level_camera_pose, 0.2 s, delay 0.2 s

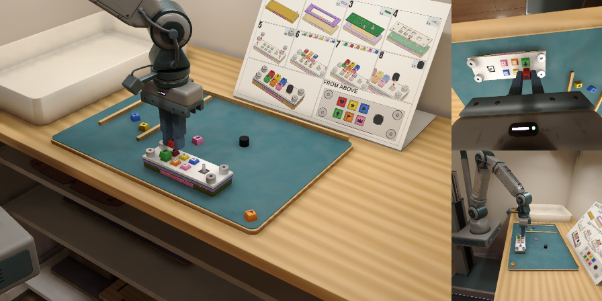R -100 582 1005, -1 100 0, -79 -1 61, 17. Camera 1428, 0 52 86, 100 0 0
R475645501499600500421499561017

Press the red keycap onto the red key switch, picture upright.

R475647501500600500421500561009
